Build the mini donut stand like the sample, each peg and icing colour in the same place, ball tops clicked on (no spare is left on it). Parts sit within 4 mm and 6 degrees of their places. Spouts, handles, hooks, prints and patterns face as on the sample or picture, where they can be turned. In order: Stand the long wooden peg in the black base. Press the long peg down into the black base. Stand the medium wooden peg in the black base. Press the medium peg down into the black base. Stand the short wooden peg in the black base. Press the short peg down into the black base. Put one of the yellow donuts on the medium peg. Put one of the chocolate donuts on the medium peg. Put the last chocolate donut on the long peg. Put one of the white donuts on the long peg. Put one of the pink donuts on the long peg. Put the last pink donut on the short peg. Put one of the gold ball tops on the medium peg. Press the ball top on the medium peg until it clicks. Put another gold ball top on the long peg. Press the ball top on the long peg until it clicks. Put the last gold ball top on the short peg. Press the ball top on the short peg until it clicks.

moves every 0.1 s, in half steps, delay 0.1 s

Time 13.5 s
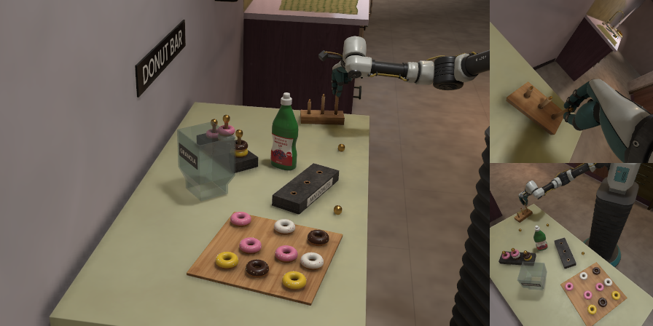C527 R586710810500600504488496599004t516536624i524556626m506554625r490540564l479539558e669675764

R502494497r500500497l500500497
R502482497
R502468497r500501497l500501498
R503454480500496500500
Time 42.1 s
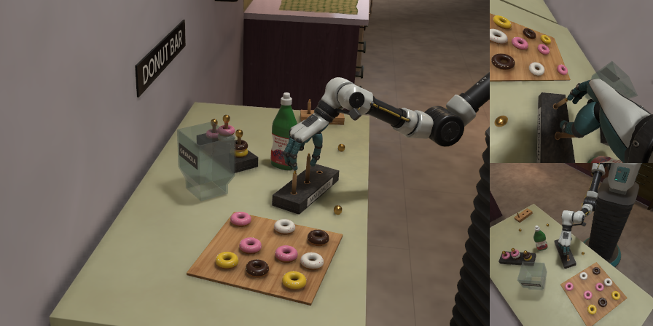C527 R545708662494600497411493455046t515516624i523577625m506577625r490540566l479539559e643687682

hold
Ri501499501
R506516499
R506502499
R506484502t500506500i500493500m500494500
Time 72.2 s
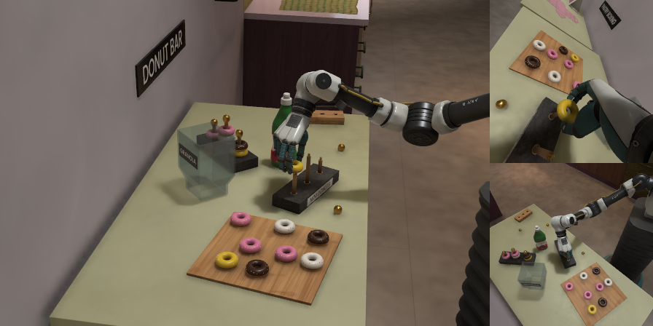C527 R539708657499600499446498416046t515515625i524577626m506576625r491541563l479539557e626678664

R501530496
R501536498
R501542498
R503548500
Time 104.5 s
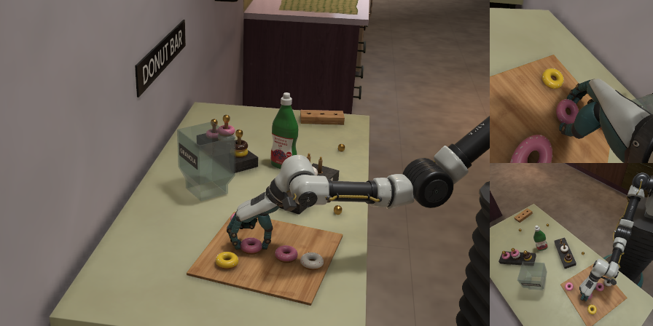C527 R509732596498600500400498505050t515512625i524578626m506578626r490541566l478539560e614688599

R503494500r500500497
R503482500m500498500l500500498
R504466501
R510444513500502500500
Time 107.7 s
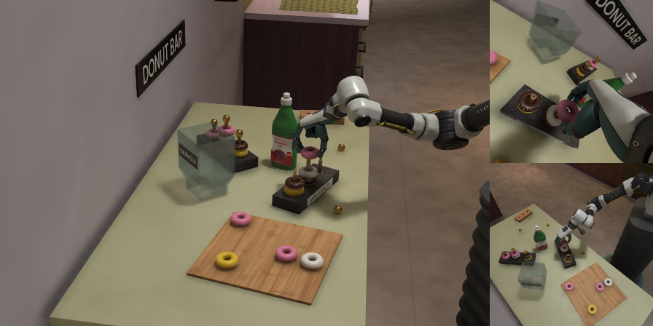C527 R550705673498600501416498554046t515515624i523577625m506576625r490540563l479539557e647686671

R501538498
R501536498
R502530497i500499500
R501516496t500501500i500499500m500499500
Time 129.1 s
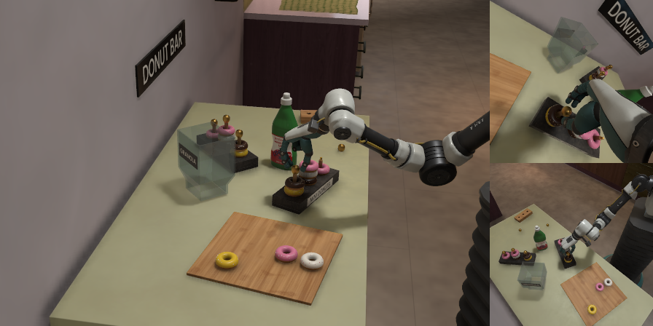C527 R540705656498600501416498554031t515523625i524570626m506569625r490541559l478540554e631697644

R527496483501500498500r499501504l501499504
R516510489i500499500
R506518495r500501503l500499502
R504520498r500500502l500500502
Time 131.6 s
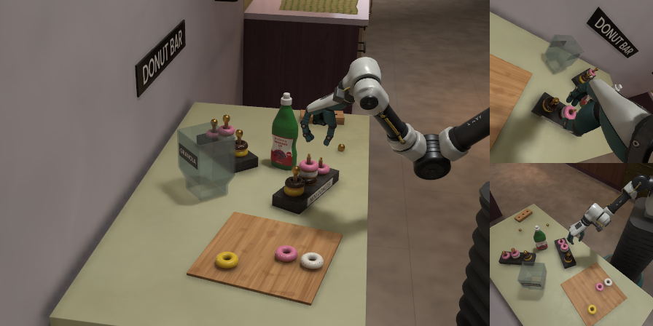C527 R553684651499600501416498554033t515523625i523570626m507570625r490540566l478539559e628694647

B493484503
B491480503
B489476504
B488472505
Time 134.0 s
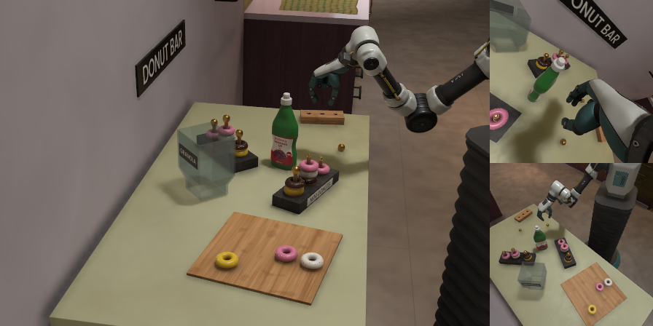C527 R564684724499600501411498546033t515523625i523570626m507570625r490540566l478539559e639694726

hold
hold
hold
hold
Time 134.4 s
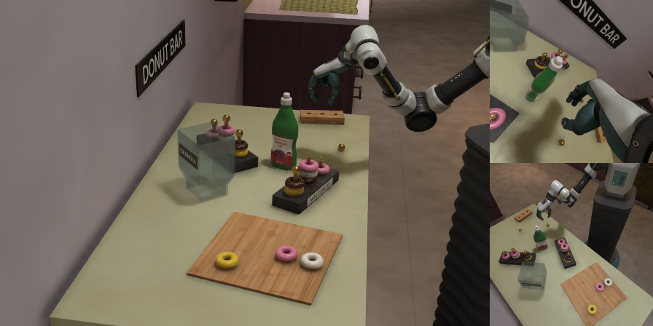C527 R563684724499600501411498546033t515523625i523570626m507570625r490540566l478539559e639694727

hold
R510508507500504500500
R518524516499510502500
R530544527499516502500
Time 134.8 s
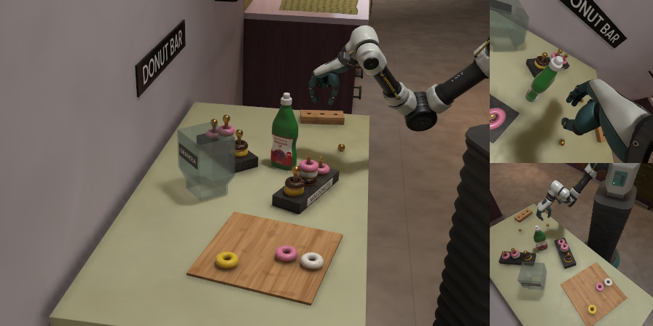C527 R564686726499600501412498548033t515523625i523570626m507570625r490540566l478539559e642695730

R539560539500522500500
R546572546500528500500
R550578550500530500500
R550580550500530500500
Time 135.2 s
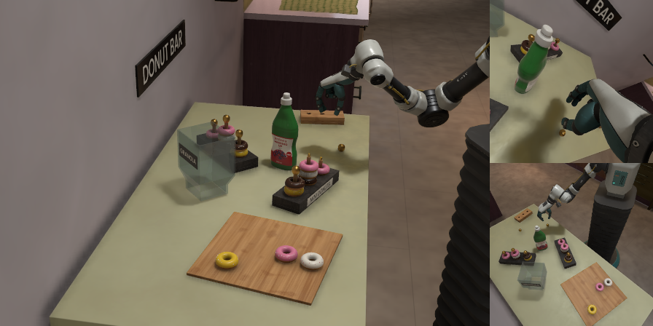C527 R572700734498600501422498563033t515523625i523570626m507570625r490540566l478539559e658695745

R548582550500530500500
R541580543500526500500
R532576534500520500500
R519562519500512500500
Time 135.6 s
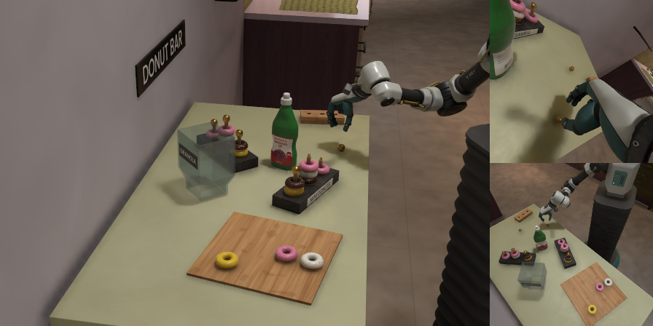C527 R582718745499600501436498577033t515523625i523570626m507570625r490540566l478539559e672692754

R508544506
R501522498
hold
hold
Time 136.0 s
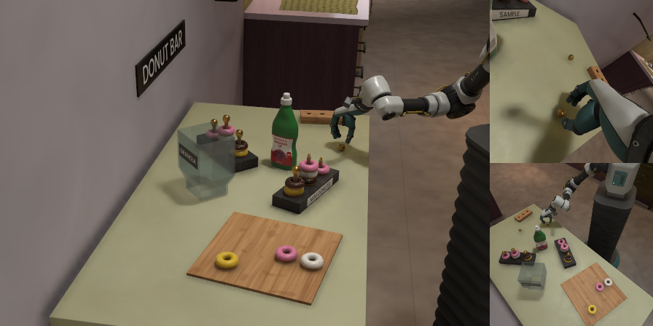C527 R584726747499600501439498579033t515523625i523570626m507570625r490540566l478539559e675695752

hold
hold
hold
R498498496
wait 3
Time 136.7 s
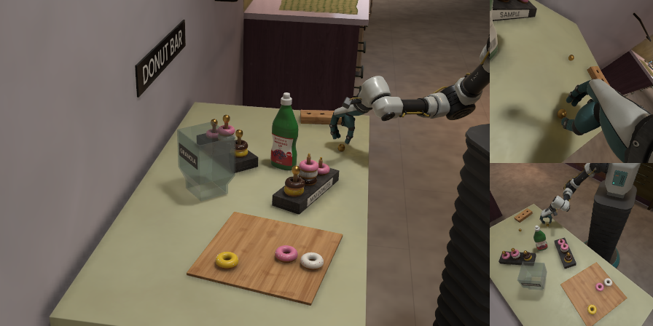C527 R584726746499600501439498579033t515523625i523570626m507570625r490540566l478539559e675695752

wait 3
R500506497
R500514497
R501522498
R501526498502502501500t500506500i500494500m500495500
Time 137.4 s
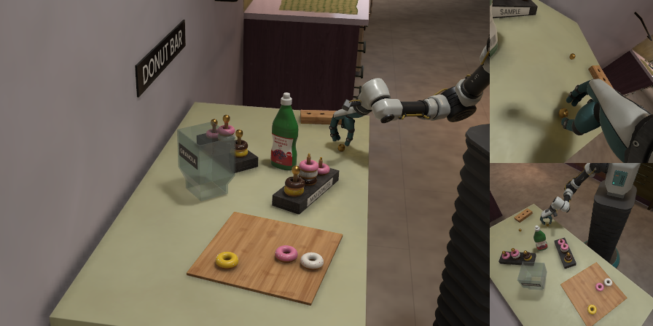C527 R584729747499600501439498579033t515523625i523570626m507570625r490540566l478539559e676697750

R501526498
R500520497t500506500i500494500m500495500
R500510497t500505500i500494500m500495500
R500502497t500505500i500494500m500495500
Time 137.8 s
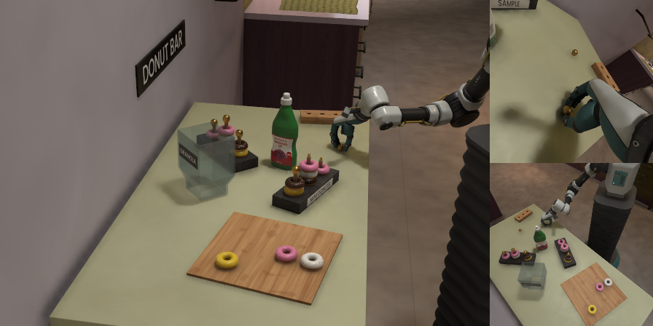C527 R584734747498600502440498580020t515529625i524564626m507564625r490540566l478539559e677699747

Rt500500499i500498500m500495500
Rt501503499i500497499m500499500
Rt501509498i499495498m500498499l501500499
Rt501514497i499493498m499497498r500500497l501500497
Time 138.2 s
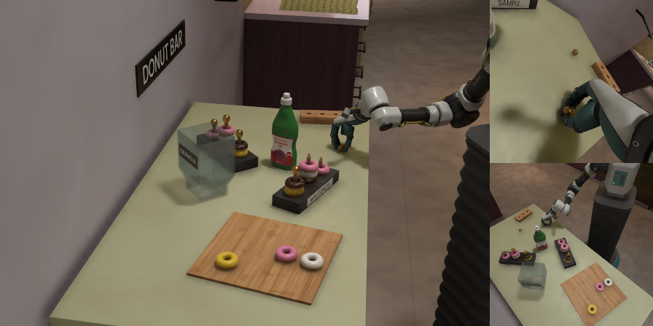C527 R584734747498600502440498580017t515529625i524561626m507562625r490540566l479539559e677699747

R500496497t501516496i499493498m499495498
R501484496500498500500i499492498r500500497
R498468489500496500500m500494498r500500497l501500498
R493454465501488498500i498491497l501500498
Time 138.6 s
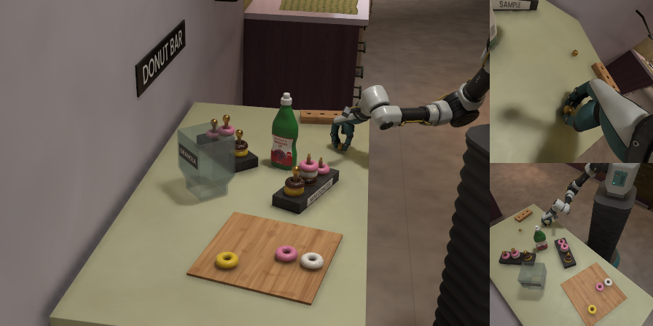C527 R584731746498600501438498579015t514531625i524562626m506562625r490540562l479539556e676699748

R487446440500478500500
R482446417500470500500t502514496r500501497l500500498
R477452406500466500500
R472454400500464500500r500501497l500500498
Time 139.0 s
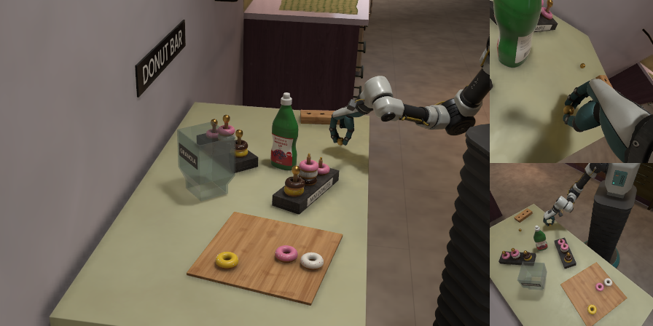C527 R580721731498600501424498565015t514531625i524561626m506562625r490541559l479539554e670706734

R470456403500464500500
R467456406500464500500
R465456407500464500500r500501499l500501499
R461454409500464500500
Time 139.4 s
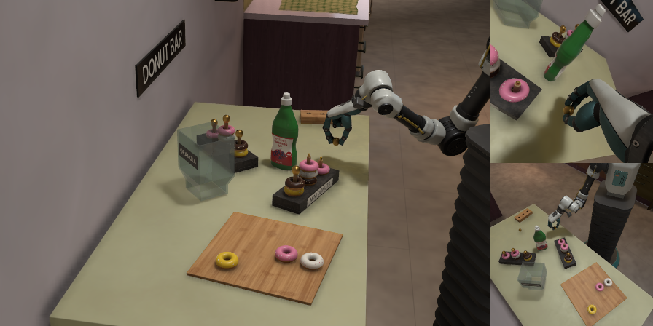C527 R572712711498600501410498543015t515531625i524561626m506561625r490541557l479540552e660710711

R457454411500462500500
R454454414500462500500r499501499l500501499
R451454414500464500500
R449456418500464500500
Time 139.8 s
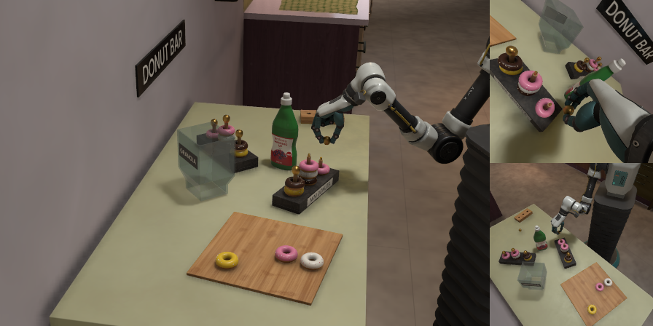C527 R562703693499600500402499518015t515531625i524561626m506561625r490542556l478541551e647705693

R446456418499464502500
R446458425499466502500
R450462433499470502500
R467482453500480500500
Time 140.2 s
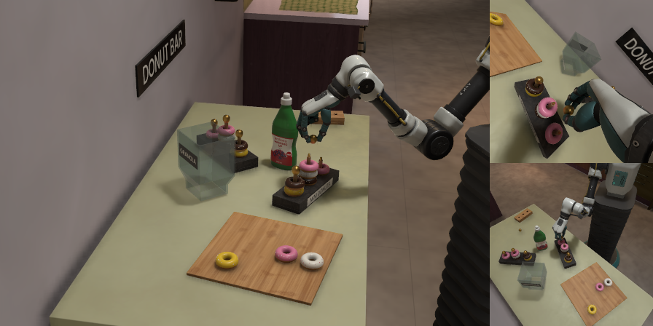C527 R550695677499600500400499493015t515531625i524561626m506561625r490542556l478541551e636696683

R485502474502488501500
R496508489
R501502496499498502500
hold
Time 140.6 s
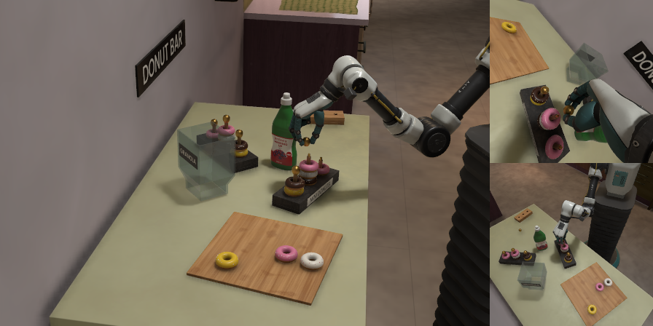C527 R547696674499600500401499487015t515531625i524561626m506561625r490542556l478541551e635695681

hold
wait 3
R506496499
hold
hold
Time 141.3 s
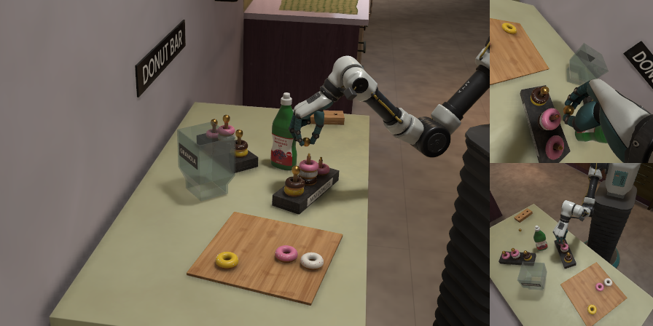C527 R548696674498600500401498487015t515531625i524561626m506561625r490542556l478541551e635695681

hold
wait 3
R510506497
R515516493
R515520493
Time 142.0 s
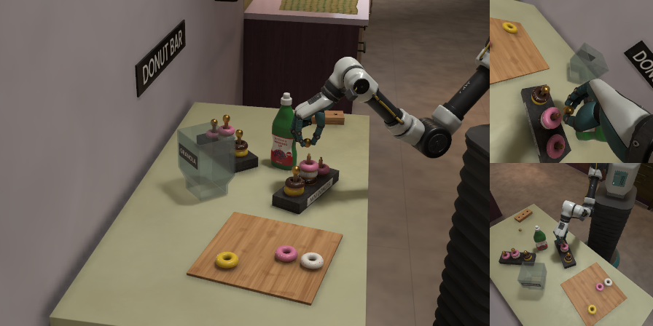C527 R549698673498600500401498487015t515531625i524561626m506561625r490542556l478541551e637696681

R511516496
R507510498
hold
hold
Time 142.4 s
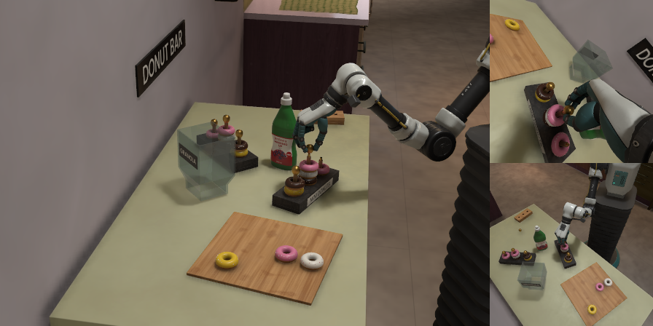C527 R550701673498600500401498487015t515531625i524561626m506561625r490542556l478541551e639698681

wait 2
R502498497
R502500497
R503502500t501514496m500494497l500501500
R503504500
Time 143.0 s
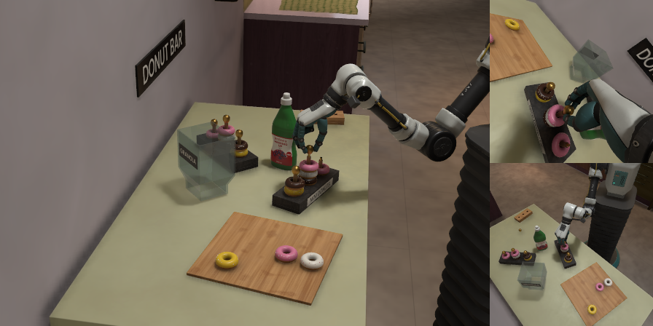C527 R550701673498600500401498487015t515531625i524561626m506561625r490542556l478541551e639698681

R503504500
hold
hold
hold
R504500498t500507498i499496499m500497499
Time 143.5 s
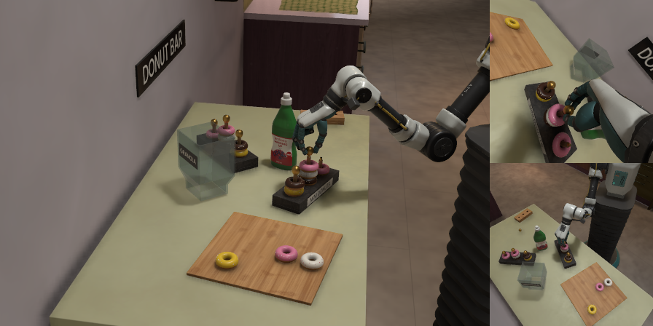C527 R550702673498600500401498487015t514531625i524561626m506561625r490543556l478542551e640698681

R504504498t500501500i500499500m500499500
Rt500498500i500502500m500502500
R501496498t500496500i500504500m500504500
R501480498t500493500i500509500m500508500r500499502l500499501
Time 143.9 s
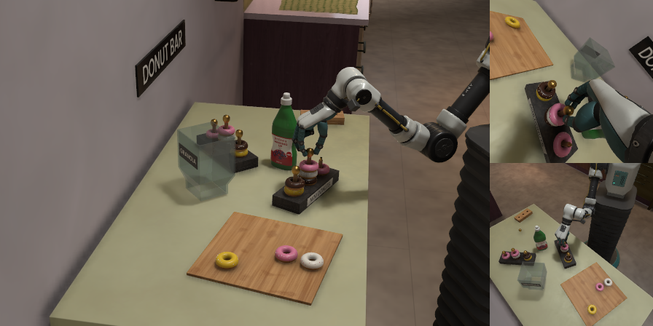C527 R550703673498600500401498487020t514528625i524563626m506563625r490543556l478542551e640699681

R506468499t501495499i500508499m500507500r501497503l501498505
R522466501i500504499m500504500r500498506l501499503
R536476505t501500500r500499504l501499505
R532496504i500499500r500500503l501499504
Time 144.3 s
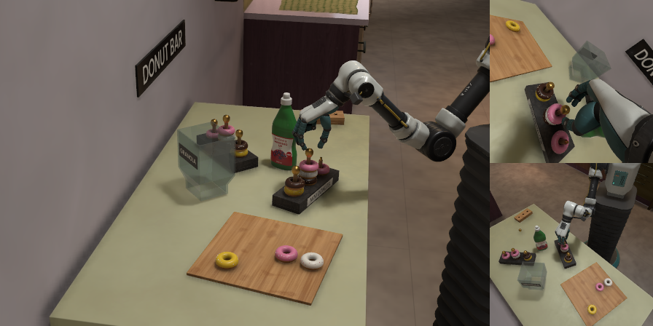C527 R553698673498600500401498487032t515523624i524570625m506570625r490540561l478540555e640698680

R517512500r500500502
R507518498t500501500r500500502l500499502
R504518498r500500502
R504518498r500500502l500500501
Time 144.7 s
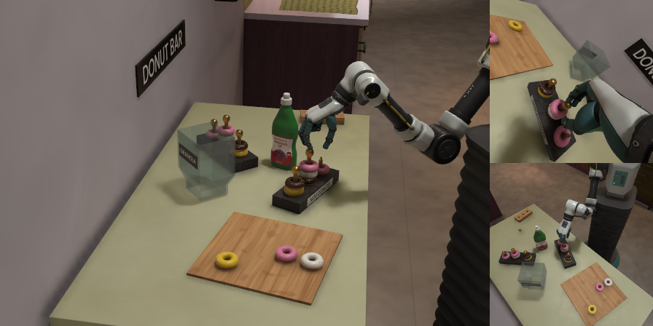C527 R556699673497600500401497487029t515524625i524569625m506568624r490540564l478539559e643700680

Ri500501501r500500502
Rm500502501
Rm500502502
R503514500t500499500i500503501m501503502
